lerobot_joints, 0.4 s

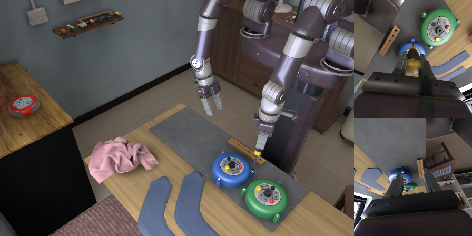R joints 8 25 63 83 65 29 -161, 360 -129 166, -1 45 -89, -100 0 1, 52. L joints -8 28 39 94 0 17 -54, 413 141 212, 1 0 -100, 87 49 1, 31. Torso joints 870. Base. Camera 1125 474 976, -50 -55 -67, -74 67 0
{"right_j1.pos": 7.6, "right_j2.pos": 25.2, "right_j3.pos": 63.0, "right_j4.pos": 83.0, "right_j5.pos": 65.5, "right_j6.pos": 29.2, "right_j7.pos": -160.6, "right_grip.pos": 56, "left_j1.pos": -7.5, "left_j2.pos": 28.3, "left_j3.pos": 39.3, "left_j4.pos": 94.3, "left_j5.pos": 0.3, "left_j6.pos": 17.3, "left_j7.pos": -53.6, "left_grip.pos": 33, "t1.pos": 870.4, "forward.pos": 0.0, "left.pos": 0.0, "turn_left.pos": 0.0}

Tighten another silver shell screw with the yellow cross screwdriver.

{"right_j1.pos": 7.5, "right_j2.pos": 25.2, "right_j3.pos": 62.9, "right_j4.pos": 83.0, "right_j5.pos": 65.4, "right_j6.pos": 29.2, "right_j7.pos": -160.5, "right_grip.pos": 56, "left_j1.pos": -7.6, "left_j2.pos": 28.6, "left_j3.pos": 39.4, "left_j4.pos": 94.2, "left_j5.pos": 0.3, "left_j6.pos": 17.1, "left_j7.pos": -58.7, "left_grip.pos": 16, "t1.pos": 870.0, "forward.pos": 0.1, "left.pos": 0.0, "turn_left.pos": 0.0}
